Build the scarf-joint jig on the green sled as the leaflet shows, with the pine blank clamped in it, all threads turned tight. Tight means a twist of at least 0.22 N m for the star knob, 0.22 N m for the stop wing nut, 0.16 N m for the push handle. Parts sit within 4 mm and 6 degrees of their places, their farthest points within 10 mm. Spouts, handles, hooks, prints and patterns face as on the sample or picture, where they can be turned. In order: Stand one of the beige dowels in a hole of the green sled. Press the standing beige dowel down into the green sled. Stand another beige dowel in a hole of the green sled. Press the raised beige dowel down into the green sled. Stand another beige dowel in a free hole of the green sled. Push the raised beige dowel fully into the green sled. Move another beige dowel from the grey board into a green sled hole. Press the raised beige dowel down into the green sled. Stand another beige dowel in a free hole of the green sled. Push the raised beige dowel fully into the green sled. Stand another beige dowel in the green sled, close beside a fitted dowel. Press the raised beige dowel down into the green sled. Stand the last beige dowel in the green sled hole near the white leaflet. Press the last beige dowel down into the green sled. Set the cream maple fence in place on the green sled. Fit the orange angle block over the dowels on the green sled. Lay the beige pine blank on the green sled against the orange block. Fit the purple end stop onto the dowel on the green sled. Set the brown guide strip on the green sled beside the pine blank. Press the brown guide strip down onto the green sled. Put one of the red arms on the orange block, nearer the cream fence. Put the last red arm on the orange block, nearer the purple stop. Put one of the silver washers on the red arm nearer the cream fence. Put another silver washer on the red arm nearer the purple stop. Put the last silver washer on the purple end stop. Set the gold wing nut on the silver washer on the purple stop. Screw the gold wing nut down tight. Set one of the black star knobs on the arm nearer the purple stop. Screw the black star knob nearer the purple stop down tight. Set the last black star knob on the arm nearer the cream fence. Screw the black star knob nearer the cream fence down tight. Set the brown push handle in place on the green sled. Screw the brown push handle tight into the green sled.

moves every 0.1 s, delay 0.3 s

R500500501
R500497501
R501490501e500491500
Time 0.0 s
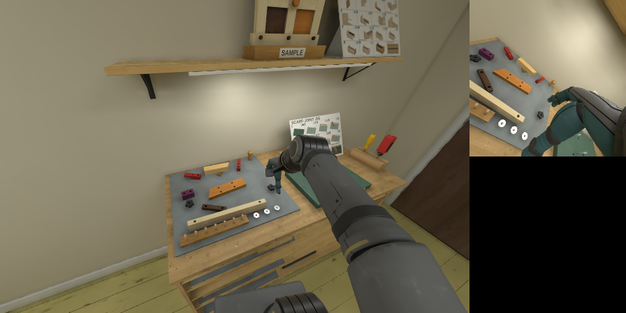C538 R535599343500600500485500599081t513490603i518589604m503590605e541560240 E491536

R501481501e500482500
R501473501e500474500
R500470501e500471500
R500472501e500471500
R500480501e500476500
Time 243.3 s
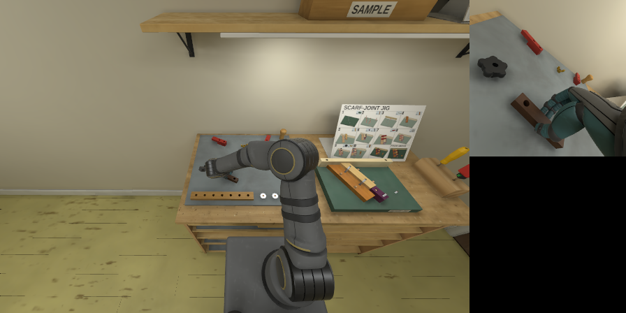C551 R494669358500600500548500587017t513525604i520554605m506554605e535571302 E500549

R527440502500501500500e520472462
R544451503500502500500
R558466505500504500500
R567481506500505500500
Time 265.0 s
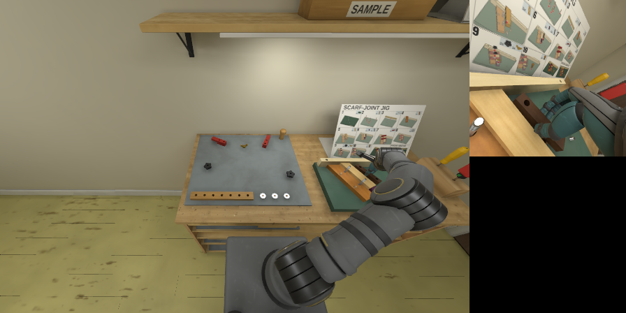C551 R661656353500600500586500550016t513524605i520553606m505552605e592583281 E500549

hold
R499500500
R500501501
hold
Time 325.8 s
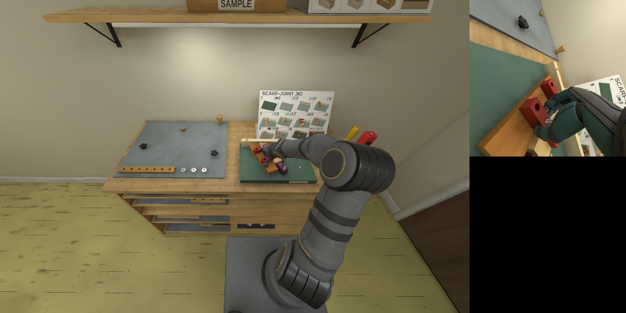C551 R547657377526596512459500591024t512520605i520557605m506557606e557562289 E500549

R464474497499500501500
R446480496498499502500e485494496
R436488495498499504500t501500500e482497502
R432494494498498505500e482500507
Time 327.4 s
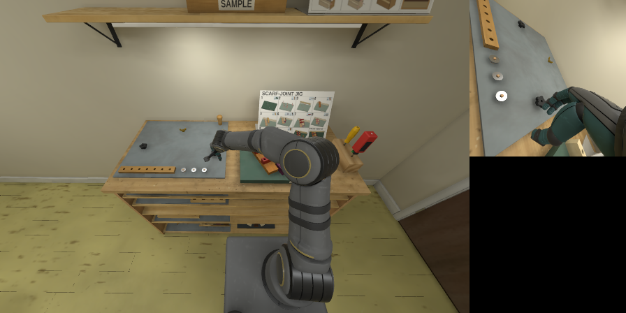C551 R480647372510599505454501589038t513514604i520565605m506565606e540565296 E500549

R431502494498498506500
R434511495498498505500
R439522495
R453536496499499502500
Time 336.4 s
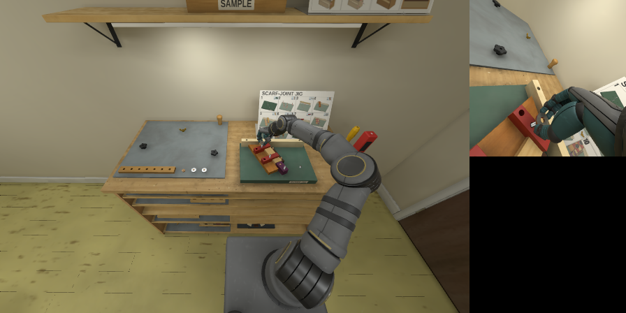C551 R539648396499600501451499587020t513522604i520554606m505554606e576584301 E500549

R500504500
R500503500
R500503500
hold
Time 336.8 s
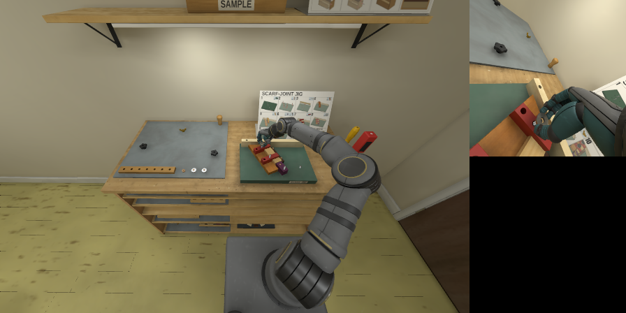C551 R540650396499600502451498587020t513522604i520554606m505554606e578585301 E500549

hold
hold
R500503500
R500505500
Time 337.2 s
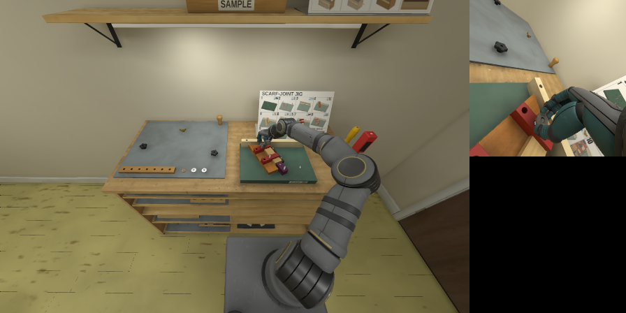C551 R540651396499600502451498587020t513522604i520554606m505554606e578586301 E500549

R500507500t499506499i500497499
R500508500
R501508500
R501507500
hold
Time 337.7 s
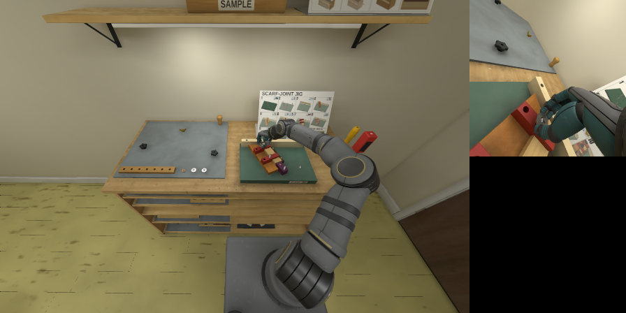C551 R539652396499600502451498587019t513522604i520554605m505554606e578586301 E500549

R500502500
hold
hold
hold
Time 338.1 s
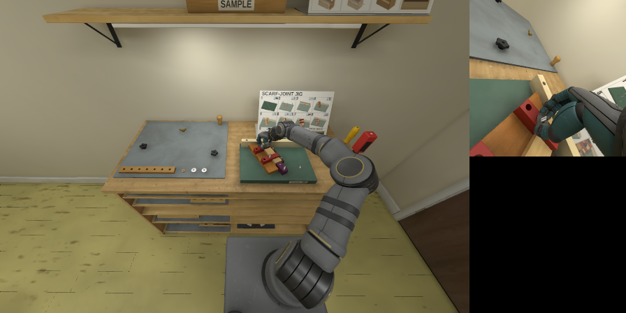C551 R540654396499600502451498587019t512522604i520553605m505554606e578587302 E500549

Rt500503499i500499500m500498499
Rt501500500i500499500m500499500
R500499500t500499500i500501500m500501500
Rt500498500i500502500m500502500
Rt500498500i500503500m500503500
Rt500497500i500503500m500503500
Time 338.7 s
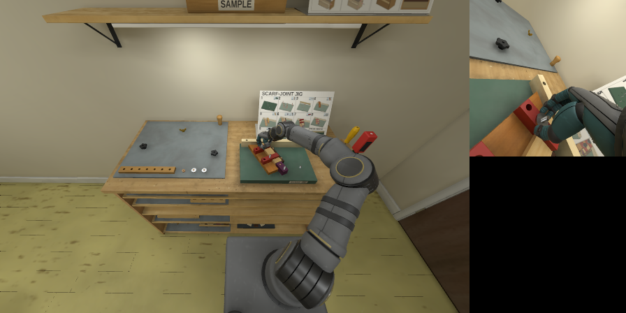C551 R540655396499600502451498587021t513521604i521554605m505555606e578587302 E500549

Rt500493500i500509500m500509500
Rt500495500
hold
hold
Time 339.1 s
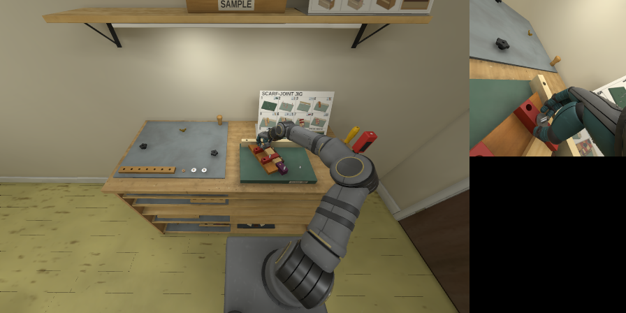C551 R539654396499600502451498587026t512519604i521557605m505558606e578587302 E500549

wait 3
R501498500
R499493499
R497485499
R486480495i499500500
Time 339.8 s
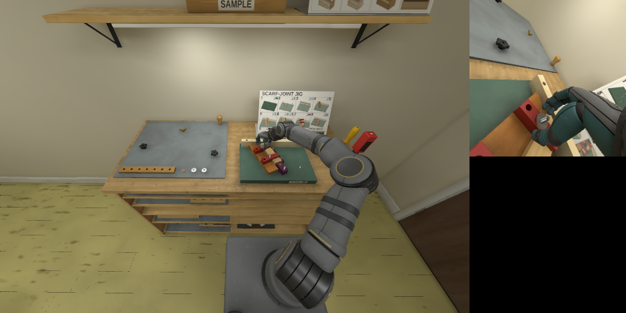C551 R539654396499600502451498587038t512514604i521564605m505565606e578587302 E500549

R469478490
R452482485
R440489481
R435494480
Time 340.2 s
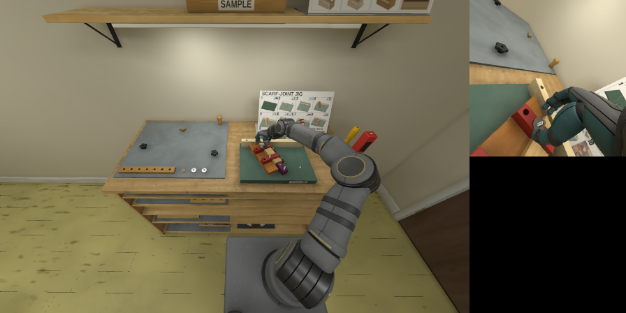C551 R537650396499600502451498587038t512514604i520564605m505565606e577585301 E500549

R434498479e465481501
R433499479499500500500e464484502
R433500479
R433499479
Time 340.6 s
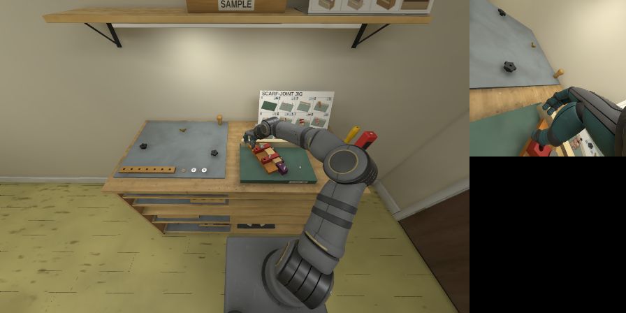C551 R519647390499600502451498587038t512514604i520564605m505565606e569577300 E500549

R433499479
R434499479
R434499479
R434499479499500500500
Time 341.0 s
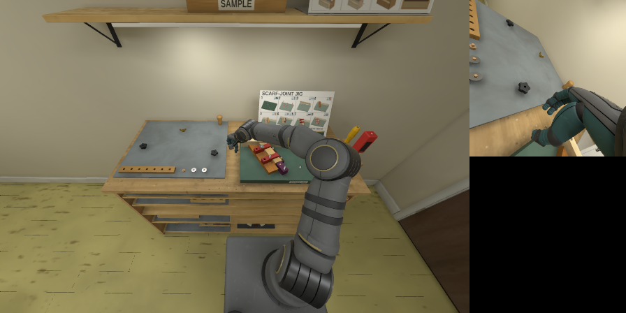C551 R498646384500600501451499587038t512514604i520564605m505565606e557572301 E500549

R433499479e461504504
R434502479e461508505
R435508479e460512506
R441519481e460516507
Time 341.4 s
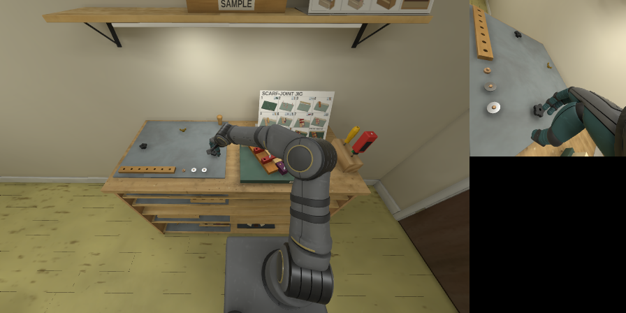C551 R477646377500600501451499587038t512514604i520564605m505565606e544570302 E500549

R450534484e461521508
R464546488e466524509
R478553493
R490549496
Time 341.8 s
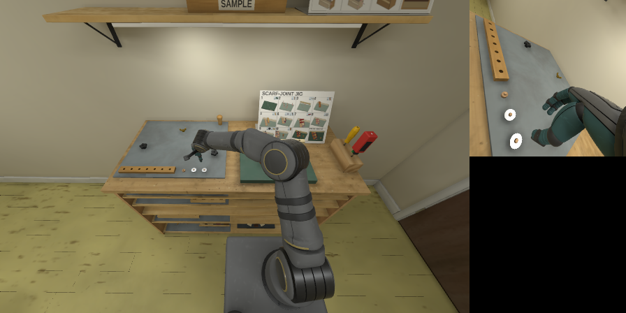C551 R457650371500600500451500587038t512514604i520564605m505565606e531573304 E500549

R497537499
R500524500
R501512500
R501505500
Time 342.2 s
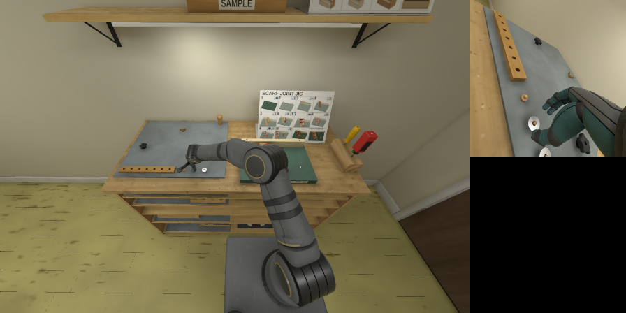C551 R449665368500600500451500587038t512514604i520564605m505565606e522581306 E500549

R501501500
hold
hold
hold
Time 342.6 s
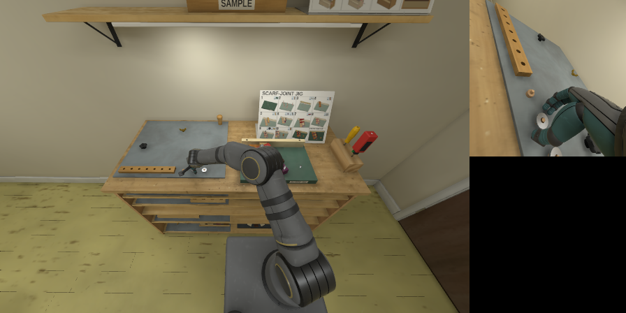C551 R449670368500600500451500587038t512514604i520564605m505565606e520583307 E500549

hold
R502499500
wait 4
Rt500505500i500495500m500494500
hold
Rt500505500i500495500m500494500
Rt500504500i500495500m500494499
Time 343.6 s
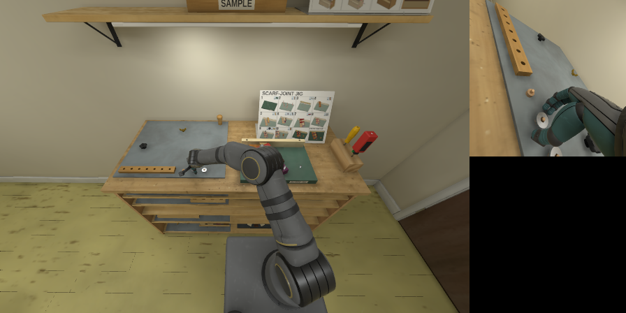C551 R449670368500600500451500587038t512514604i520564605m505565606e520583307 E500549

Rt500504500i500495500m500494500
Rt500504500i500495500m500494500
Rt500504500i500495500m500495500
Rt500499500i500495500m500499500
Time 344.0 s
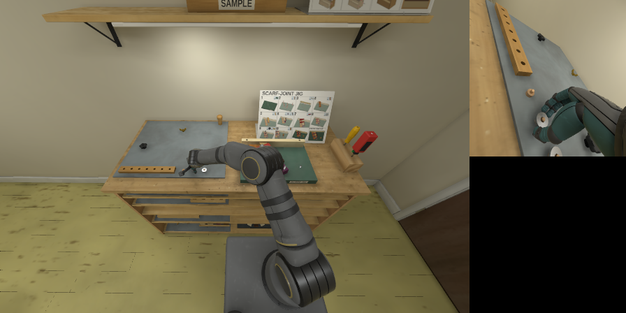C551 R449670368500600500451500587027t513519604i520559605m505558606e520583307 E500549

Rt500504499i500499499m500498499
Rt501508498i500499499m500497498
R501494500t501506499i500500499m500498499
R501484500t500506499i500498500m500497499
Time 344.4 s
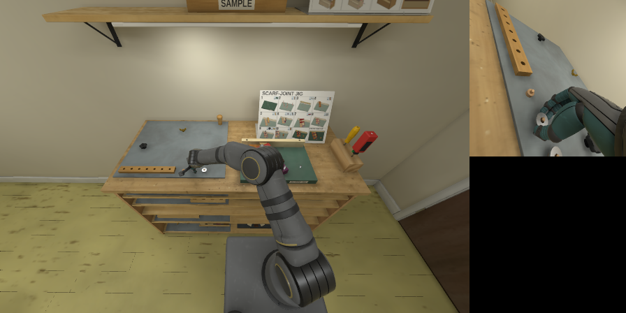C551 R449670368500600500451500587021t513520605i520554606m505554606e520583307 E500549

R501468500
R502450500
R509438501
R520434502
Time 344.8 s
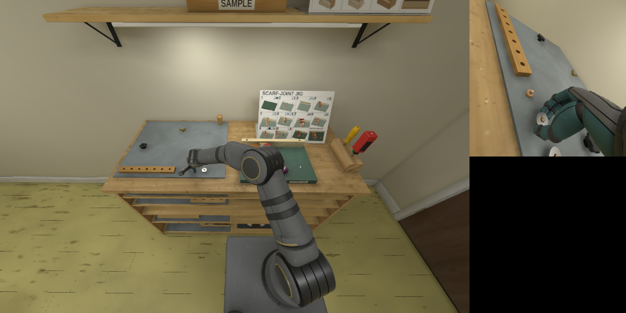C551 R449668368500600500451500587020t513522604i520555605m505554605e520582307 E500549

R536442503i499497499
R552457505t501506499e541473485
R564474506t501507499m500496499e545476485
R572487507e546480485
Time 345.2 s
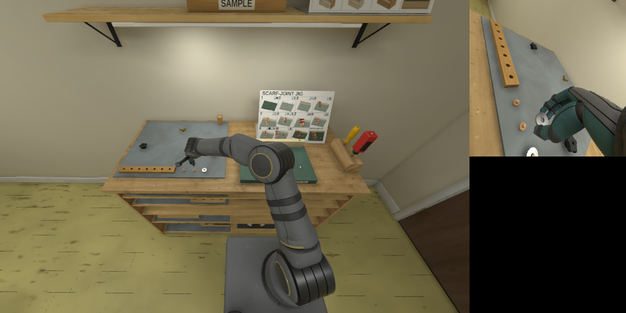C551 R451652369499600500451499587020t513522604i520554606m505554605e526575304 E500549

R575495507e544484484
R576499507e543488483
R576500507t500507498e542492484
R576500507e542496485
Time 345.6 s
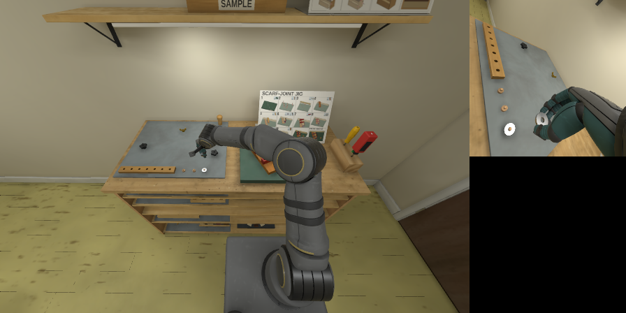C551 R468641370499600500451499587020t513522605i520554605m505554606e539567299 E500549

R575500508e543500486
R575500508e544504486
R575500508e544508487
R576499507e544511486
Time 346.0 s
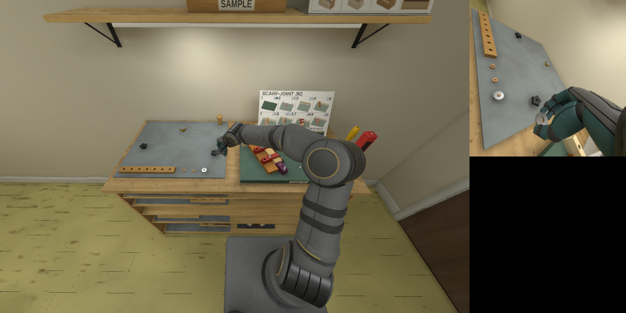C551 R492641373499600501451499587020t513522604i520554605m505554606e552564293 E500549

R576500507e544514486
R576500507e543517487
R573503508
R569508507
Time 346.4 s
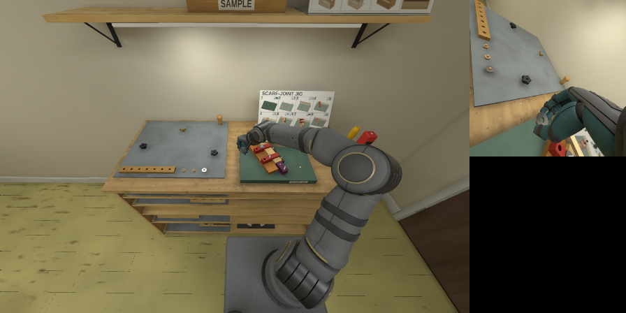C551 R516640375499600500451499587020t513522604i520554605m505554606e566566289 E500549

R555513506
R536517503
R519516502
hold
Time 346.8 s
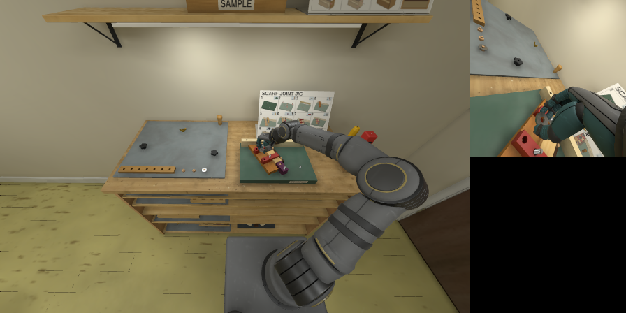C551 R539641377499600500451499587020t513522604i520554605m505554606e579571285 E500549

hold
hold
hold
hold
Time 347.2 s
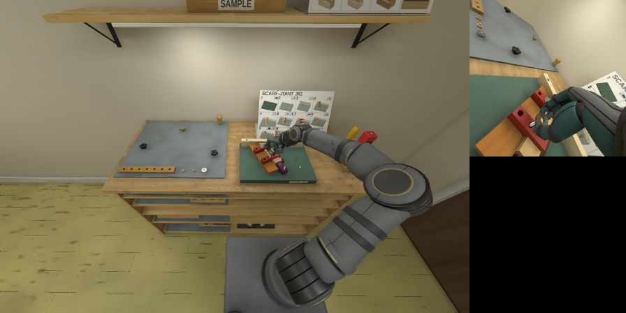C551 R548646378500600500451499587020t513522604i520554605m505554606e584575284 E500549

hold
R499500500
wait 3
R500500500
hold
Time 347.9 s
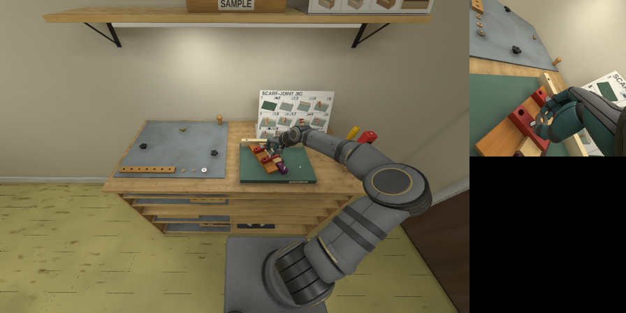C551 R548647378500600500451499587020t513522604i520554605m505554606e584575285 E500549

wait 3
Rt499506499i500496499
hold
hold
R500503500502500499500
R500506501504500499500
R500507500
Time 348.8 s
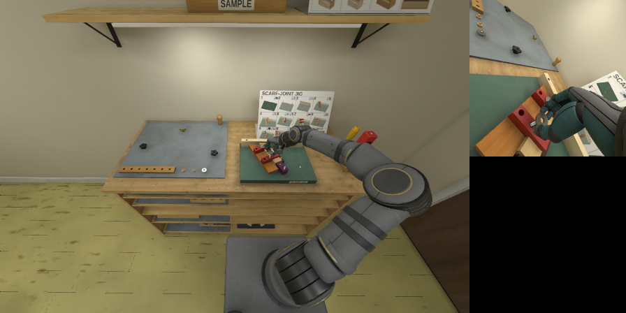C551 R548647378500600500451499587020t512522604i520554605m505554606e583575285 E500549

R501506501
R500505500
R500504500
R500504500t501507498
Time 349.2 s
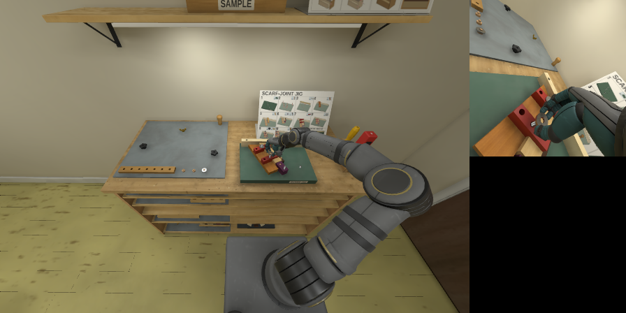C551 R548648378500600503451497587020t512521605i520554605m505553606e583575284 E500549

R500504500
hold
R500502500
hold
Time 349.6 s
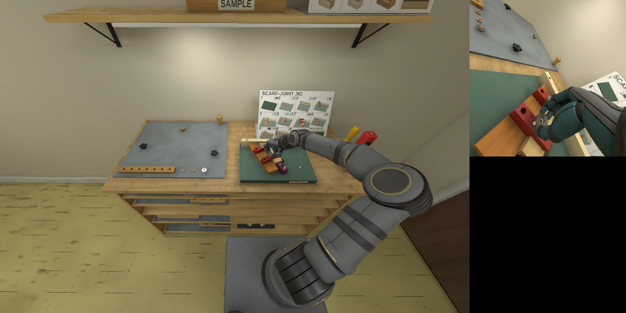C551 R548650378501600504451497587020t512522604i521554605m505553606e583575285 E500549

hold
hold
R500503500
R500505500501500501500
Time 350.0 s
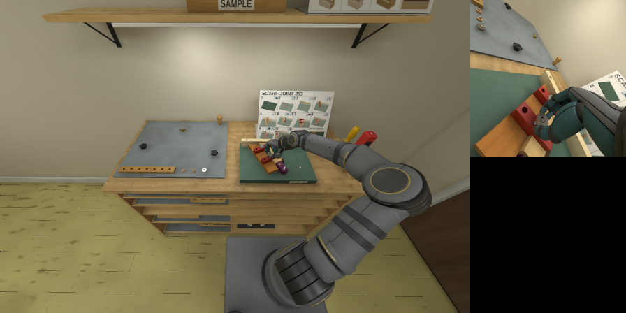C551 R548650378501600504451497587019t512522604i521554605m505553606e583575285 E500549

R500507500
R501508501t502507499i499497499m500496498
R501508500
R500507500
R500504500
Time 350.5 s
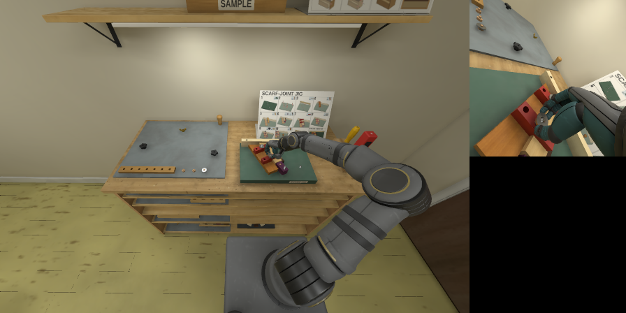C551 R548652378500600505451496587019t512522604i521554605m505553606e584576285 E500549

R500502500
hold
hold
Rt500505499i499498499m500497499
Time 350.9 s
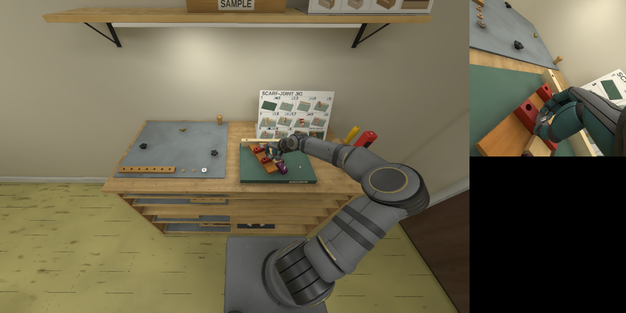C551 R548654378500600505451496587019t514521604i520554605m505553605e584577286 E500549

Rt500502500i500499500m500499500
R500499500t500499500i500501500m500501500
Rt500499500i500501500m500501500
Rt500498500i500502500m500502500
